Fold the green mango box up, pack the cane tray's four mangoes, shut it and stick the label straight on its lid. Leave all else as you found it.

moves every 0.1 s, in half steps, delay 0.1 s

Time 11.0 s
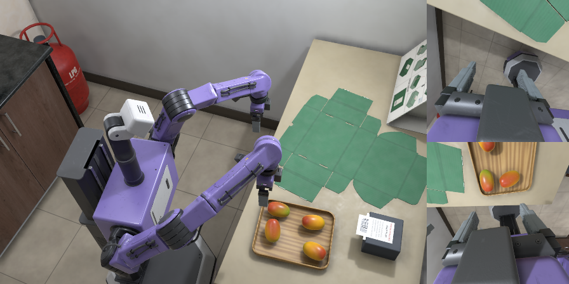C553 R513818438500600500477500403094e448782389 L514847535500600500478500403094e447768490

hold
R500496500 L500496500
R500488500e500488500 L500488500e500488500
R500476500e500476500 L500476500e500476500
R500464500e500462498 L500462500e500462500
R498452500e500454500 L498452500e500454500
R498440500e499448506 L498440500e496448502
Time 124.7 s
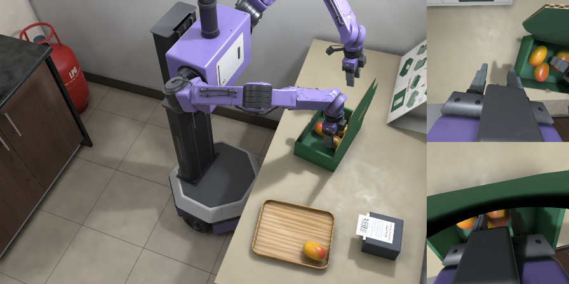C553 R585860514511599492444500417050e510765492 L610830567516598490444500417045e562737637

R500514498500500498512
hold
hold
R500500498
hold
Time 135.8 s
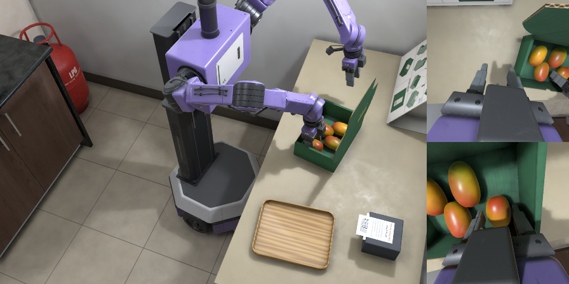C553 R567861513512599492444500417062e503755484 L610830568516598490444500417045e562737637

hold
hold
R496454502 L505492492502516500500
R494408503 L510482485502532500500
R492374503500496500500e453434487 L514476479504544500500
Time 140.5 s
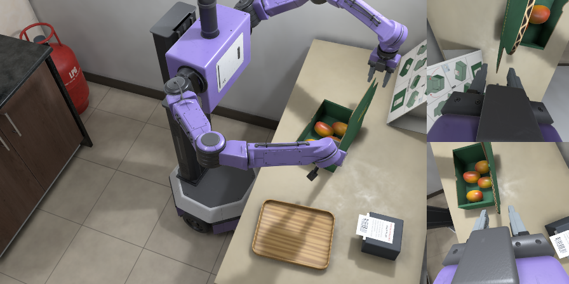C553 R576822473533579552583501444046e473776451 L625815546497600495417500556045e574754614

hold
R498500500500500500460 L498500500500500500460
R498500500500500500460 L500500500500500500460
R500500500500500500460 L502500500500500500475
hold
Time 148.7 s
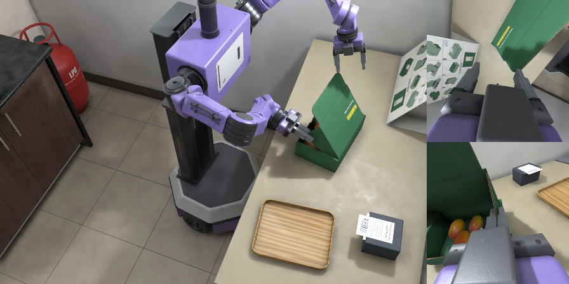C553 R562835501579528445442502418006e495772466 L597793544520597485406523525077e566741632

L475484407514544501500e502496400
L473490409514542501509e498502399
L463514412510532501500e497508409
L452536421506520501500e496512423
L461538446
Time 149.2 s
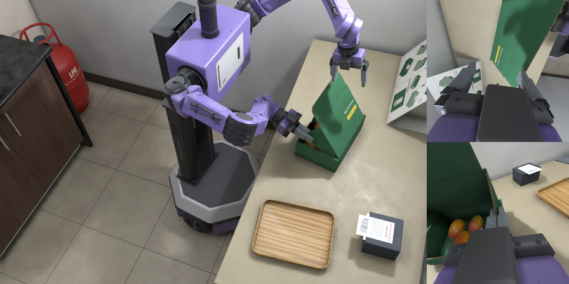C553 R562835501579528445442502418006e495772466 L589793523515598490418518554094e566741611

L479522472
hold
hold
hold
hold
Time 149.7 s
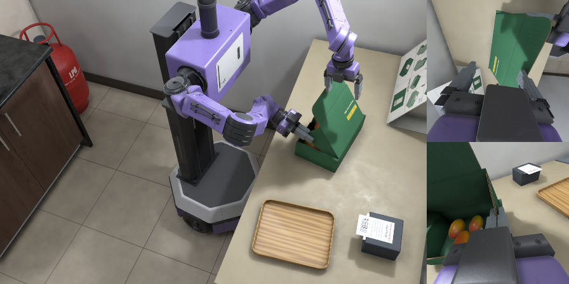C553 R562835501579528445442502418006e495772466 L586796520515598490418518555094e566742608

L487516513
L474530523
L467540529
L469542525502500502500
L474546519503500506500
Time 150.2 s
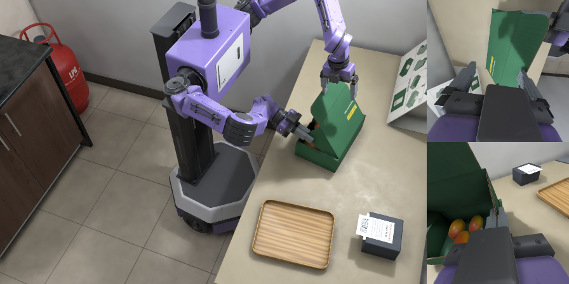C553 R562836501579528445442502418006e495773466 L582801523515598490418518555093e566741613

L478552516507500509500
L485564511507500511500e517526494
L491574505507502511500e520534486
L502576498507500511500e520538482
L511568493507500509500e517536476
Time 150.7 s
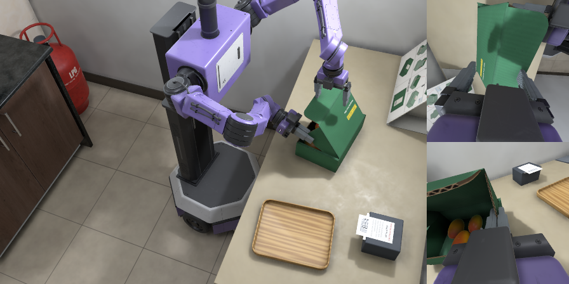C553 R562836501579528445442502418006e495772466 L579812525508599494417510555094e569746611

L517560490505500509500
L519554488505500509500
L513544491505500507500
L506536497504500504477
L504526498495500493500
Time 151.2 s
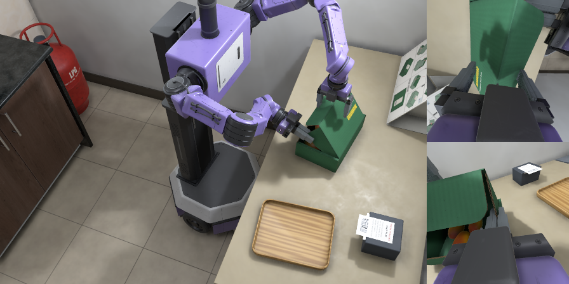C553 R562835501579528445442502418006e495772466 L581823524501600499417501556094e571752606

L509520495486500480471
L513512493481500472500
L513510491481500470490
L515506489481500470489e500490522
L515506489481500472490
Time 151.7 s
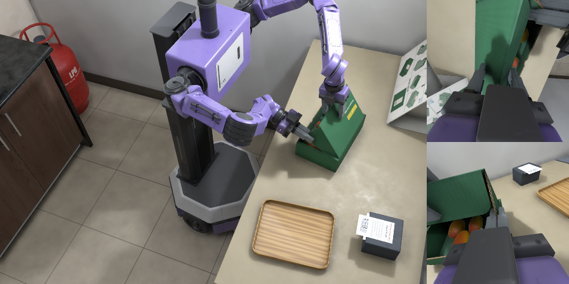C553 R563835501579528445442502418006e495772466 L583826522517598488419521554050e571750610

L515504491482500474482
L511502493486500480500
L506502497
hold
L504500498498500498500
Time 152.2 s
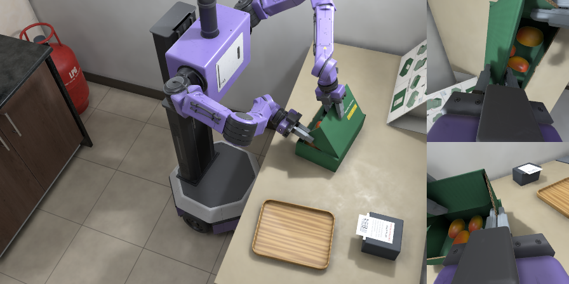C553 R563835501579528445442502418006e495772466 L585827521530593479422536552033e571749612

hold
L502500498
hold
R502502502
R504502502e498514496
R489504513500502500522e493540485
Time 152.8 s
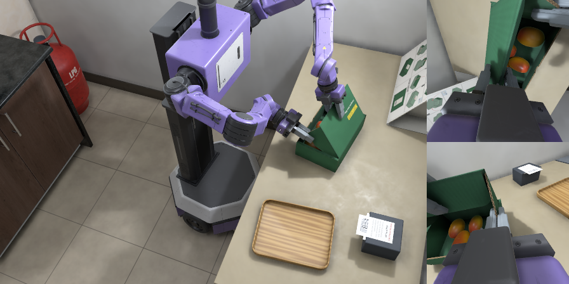C553 R563835501579528445442502418006e495773466 L585827521530593479423537552033e571749612

R457508528502502502500e481586472
R432508517504508504500e460610462
R428502479507520509500e433612449
R442492442509526515500e419578446
R459486426508520521500e419528450
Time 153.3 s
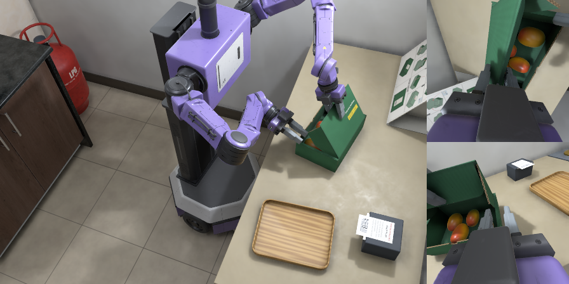C553 R551836499570535439434502425028e486791458 L585827521530593479423537552033e571749612

R479478432508508525500e428478455 L494510503497500494500
R498474443507492531500 L483524512488500481500
R511468453507482533500 L472538519481500470503
R516466459505476535500 L468548523476500463500e494486503
R516464459505474535500 L465552525474500461500e497496490
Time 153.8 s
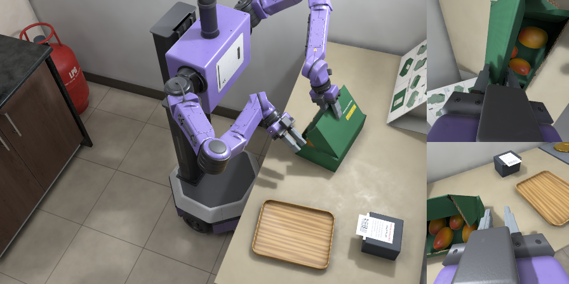C553 R551830487565553446441491420028e471782450 L581832524546583469431555547037e570746613

R516464459507474535500 L463554524474500461500e502510476
R518464460507472535500 L461552524477500468500e503518466
R516464461507472533500 L459544524480500476500
R513468469505478527503 L466534521493500491497
R508480481502486516500 L476522516507500511500
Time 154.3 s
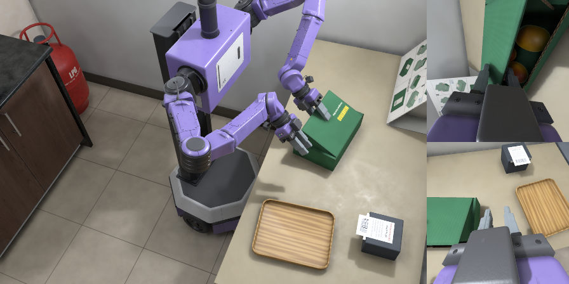C553 R554823480560569459458483411031e459775447 L575841528561568459443573538036e570749608

L485512511519500528504
L489506507524500537500
L491500505526500541503
L491502505526500541500
L491504507526500541505
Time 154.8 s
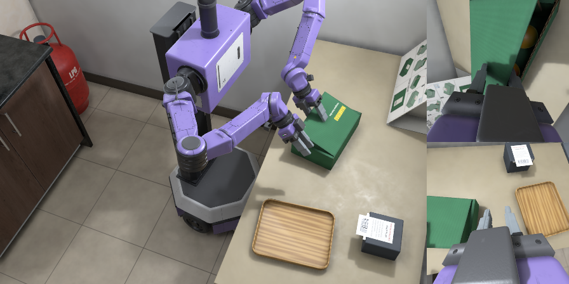C553 R554822479559571461461482410031e458774447 L572842530543586472429551548046e570747611

L489510507526500541500e512520505
L487514509526500541507e516528502
L485518509526500541500e517536494
R500500500 L487524509526500541506
L487536507528500543500
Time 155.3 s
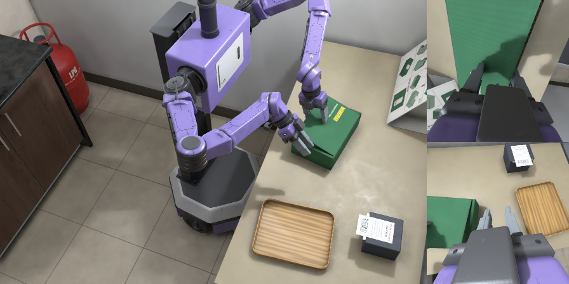C553 R554822479559571461461482410031e458774447 L569845532513599491418516555066e572751611

L491532505523500534503
L496522504514500521500
L498486502
L498434502
L498414502e490466521
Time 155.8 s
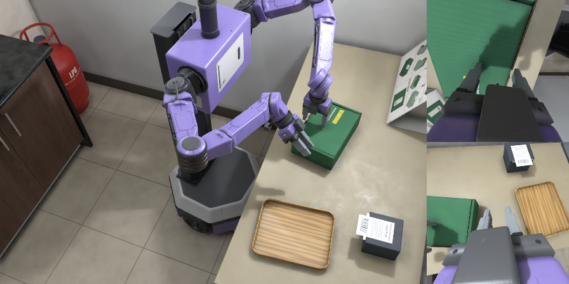C553 R554822479559571461461482410031e458774447 L569844532501600499417501556070e573754609

L498434502e492476517
Le497492508
hold
hold
hold
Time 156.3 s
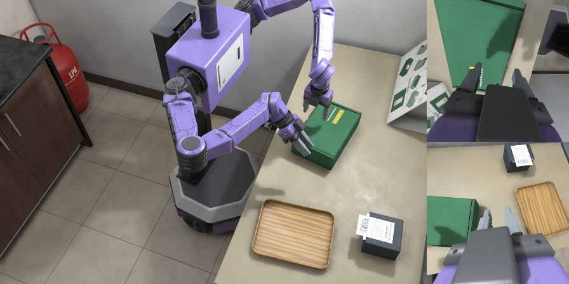C553 R554822479559571461461482410031e458774447 L568836532501600499417501556070e572751611

hold
R500504504504500500500
R499512508508498505500
R498526518517496508500e502496502
R495538530527496513500e500492500
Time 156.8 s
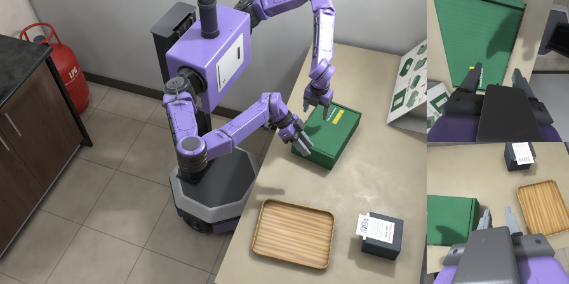C553 R554824480558573464462485409031e458774447 L568836532501600499417501556070e572751611

R494546544539496516500e502484502
R492552556549494517500e500486502
R493550566559496516500e498486502
R497542572567498515500e496482502
R506528577575504510500e500478504
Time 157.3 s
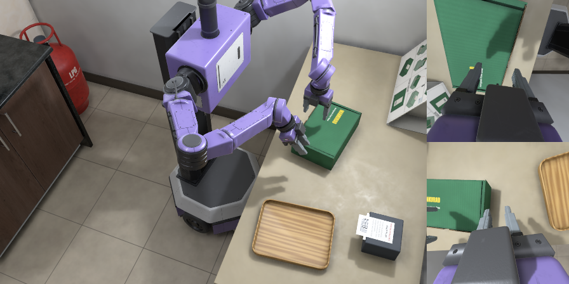C553 R553835493548588499465518408031e458771447 L568836532501600499417501556070e572751611

R519510574580510504500e500476504
R532494565583516498500e498474504
R548480547583524490500e501476506
R562470518580534482500e499476506
R578464482571544475500e501476506
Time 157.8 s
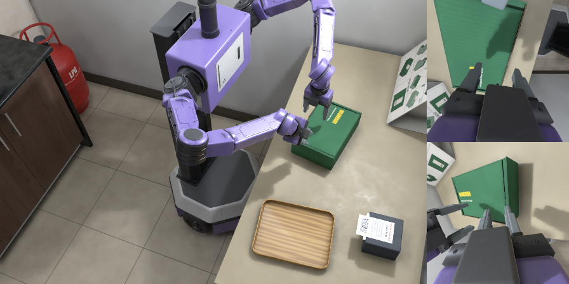C553 R560834504553576537456562435031e459766448 L568836532501600499417501556070e572751611

R586462440561556470500e503474508
R588462400550564467500e503474508
R584462360540574466500e501474508
R572462326528580465500
R554464302516582465500
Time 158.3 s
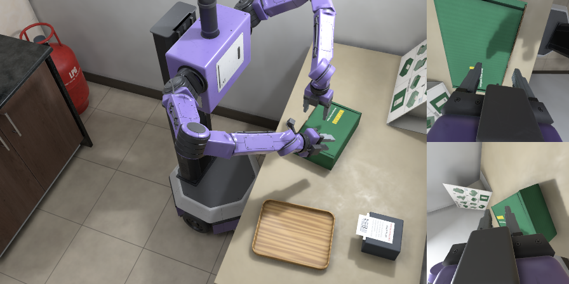C553 R579825479586545524457589488031e459761450 L568836532501600499417501556070e572751611

R531466292507582469500e501472510
R508468296501578474500e501476510
R489472308496574478500e499478508
R477474331494566483500
R470478358493554487500
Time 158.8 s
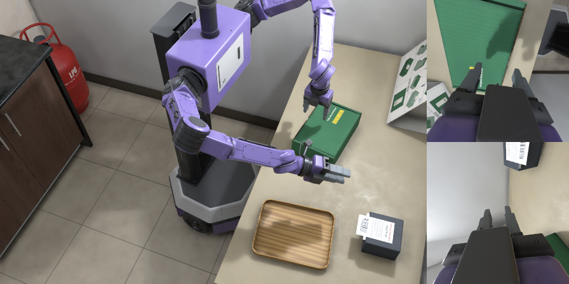C553 R580820442593529480471596506031e459756452 L568836532501600499417501556070e572751611

R471482393493542491500
R477490427495528493500
R488494461496516496500
R494498483498508498500
hold
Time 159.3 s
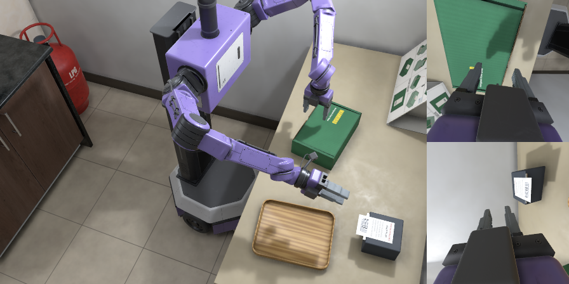C553 R576817427589524460477597508031e459754452 L568836532501600499417501556070e572751611

hold
R500498502
hold
R502512500498500498500 L512498505
R508548497497500494500 L542492518
R513586495495500487500 L575486532500500502483
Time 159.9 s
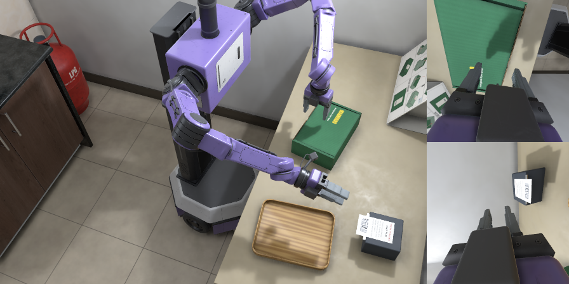C553 R576819427589522460479597507031e460756452 L570836533501600499417501556070e572751612

R517612494494500481500 L598482540
R521618492492500479500 L606482545500500500477e511518547
R527614489492500477500 L608482547e512520543
R536600485492498477500 L606482547502500500482e510522537
R550574481494498479500 L606482547
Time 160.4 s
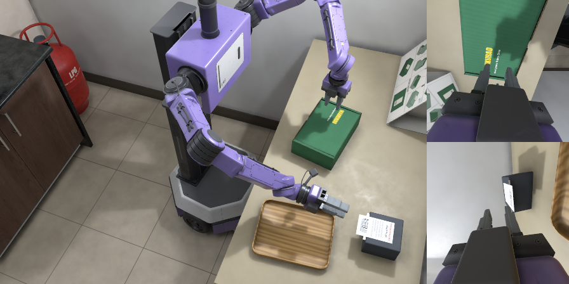C553 R581842424591508459493600502031e473777451 L592832542500600499417501556017e575755622

R561546476493500485500 L596484542500498500483
R565520474497500492500 L565490529
R555506477
R536498485500500498500
hold
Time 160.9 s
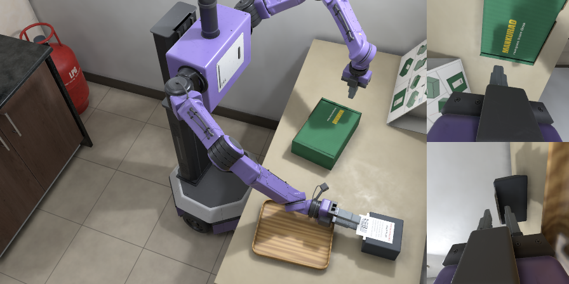C553 R593848420591500459500600500031e484789457 L605830548500600499417501555000e576756625

hold
R500500500500500500469
hold
hold
L500498500
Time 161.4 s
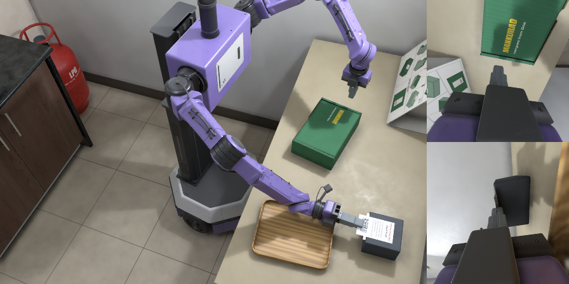C553 R593848419591500459500600500000e485789457 L605830548500600499416501555000e575756625

hold
hold
hold
R492478503
R481454508500500502500
R466420515501500506500
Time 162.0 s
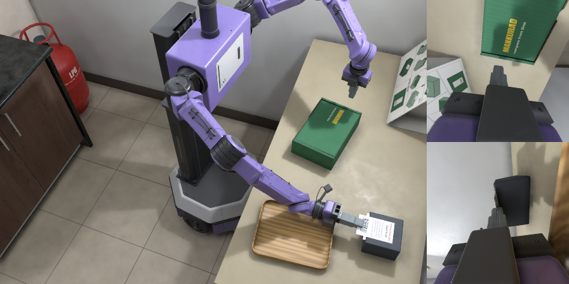C553 R593847420591500459500600500000e483786456 L605830548500600499416501555000e575756625

R457396524503502510500
R459402546503502510500
R465424573503504510500
R472458604503506506500
R477480624502508504500
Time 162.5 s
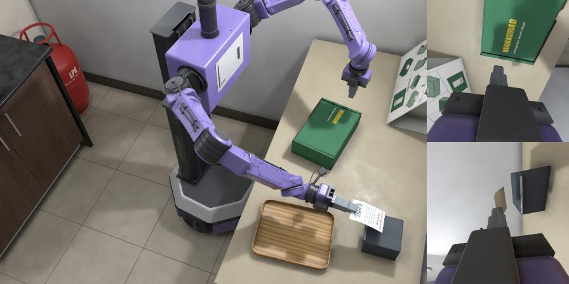C553 R585829428590507457493600502000e472768452 L604830548500600499416501555000e575756625

R478496637502508502500
R478500640500510502500
R478502640500510502500
R478504640500510504500
R480504643502510504500
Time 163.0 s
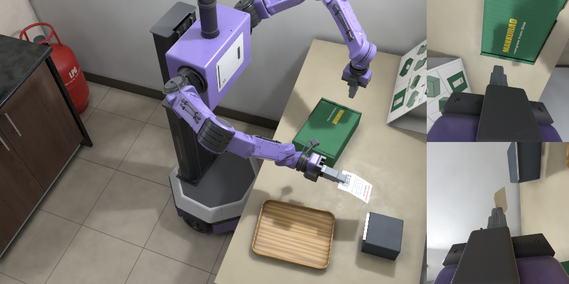C553 R580828460587509451491600504000e481762458 L605830548500600499416501555000e575756625

R480502643502512502500
R480502643502512502500
R478504642500512502500
R478504642500510502500
R478504642500510502500
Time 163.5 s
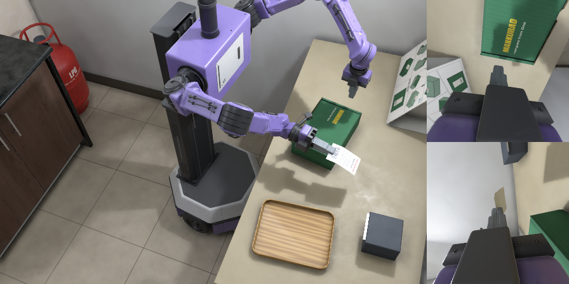C553 R575829489583511445490599506000e497760473 L605830548500600499416501555000e575756625

R478502642502510502500
R478502640502510502500
R478504637502510502500
R479512627500510502500
R484532595
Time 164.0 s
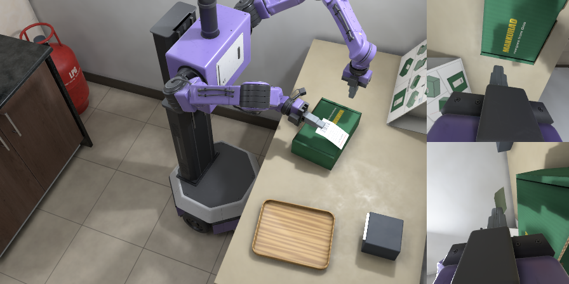C553 R571830519578513439489599507000e511761497 L605830548500600499416501555000e575756625

R490552559500504502500
R495572526
R499576508e516560518
R500556502
R500530500
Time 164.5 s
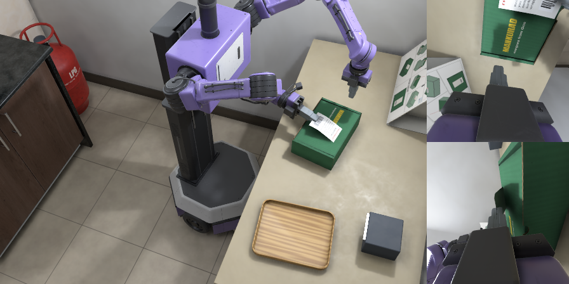C553 R570842526577514437488599507000e515772507 L605830548500600499416501555000e575756625

hold
hold
R498500500
hold
L488506481
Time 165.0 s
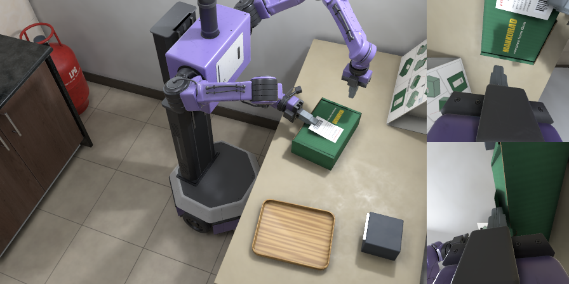C553 R569844526577514438488599507000e516773507 L605830548500600499416501555000e575756625

L469518447
L450530415502502500500e500508422
L442536396e495514405
L439538389e492520403
L439536389
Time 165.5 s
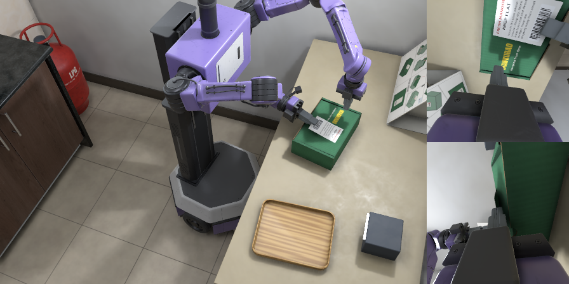C553 R569844526577514437488599507000e516773507 L594836529500600500417500556000e575758610

L442538400
L450542415
L464548438
L481554466
L493548487
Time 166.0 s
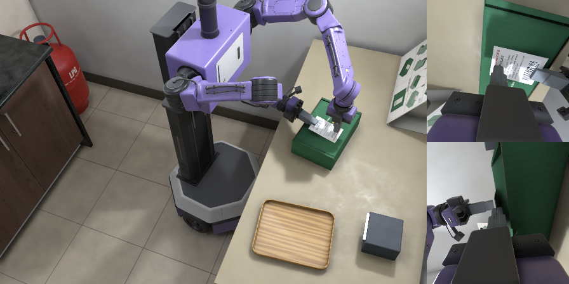C553 R569844526577514438488599507000e516773507 L586846515500600500417500556000e571763594

L498530498
L500514500
hold
hold
R500496502
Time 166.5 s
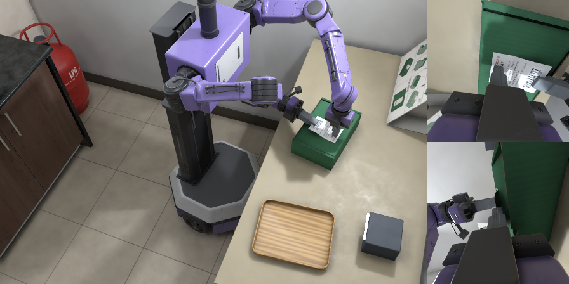C553 R570844526577514437488599508000e516773506 L586847515501600499417501556000e571764593

R496490504500500500512
R478484520
R456480534
R440472538
R435466524500500502509 L500510502
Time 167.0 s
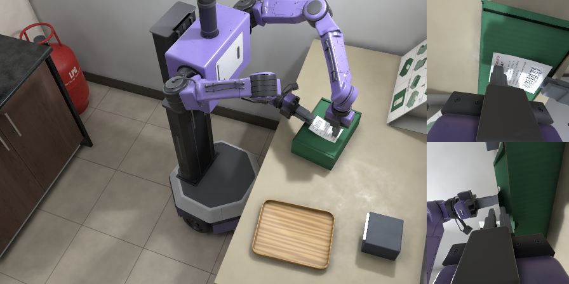C553 R562839531577514438488599508022e515769510 L586847515501600499417501556000e571764593

R444466472502500504500 L493496505e503496510
R458470417503500506504 L483482512e504486520
R468474378505502507500 L461478526e505472533
R471476364505502507505 L446484535e504468537
R472478362505502507500 L455508530e506484525
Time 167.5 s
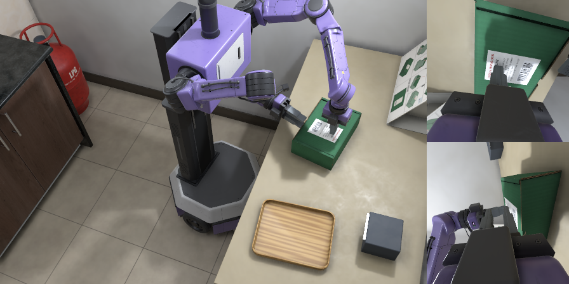C553 R554833513576519438484598511030e510759496 L580845519501600499417501556000e572761597

R472478362503500506505 L474530518
R474480361503500506500 L493530505
R475482369503500506505 L498516502
R479488407504502504500 L491492505
R489494453 L481476512
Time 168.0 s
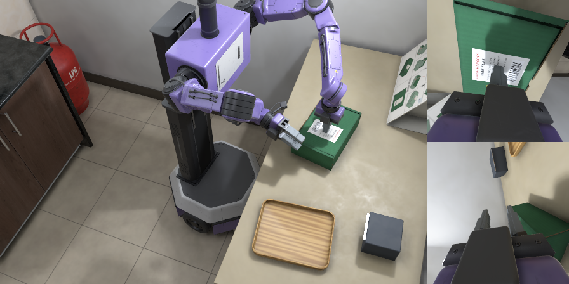C553 R549830488576524439480597513040e491753470 L577847521501600500417501556000e573761599

R497498486 L463474526
R500498500500500500500 L450484537
L457512532e502492518
L474534516
L491536505
